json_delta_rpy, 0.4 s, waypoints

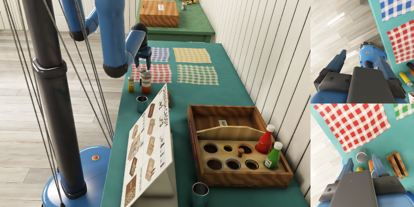R 376 27 128, 20 14 -97, 57 -82 0, 58. L 369 400 167, 0 0 -100, 30 -95 0, 94. Base. Camera -358 -1095 799, 49 66 -57, 82 -57 4

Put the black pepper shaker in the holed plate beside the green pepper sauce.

{"right": {"position": {"x": 5.9, "y": 6.4, "z": -33.2}}, "left": {"position": {"x": 0.1, "y": -0.1, "z": 0.0}}}
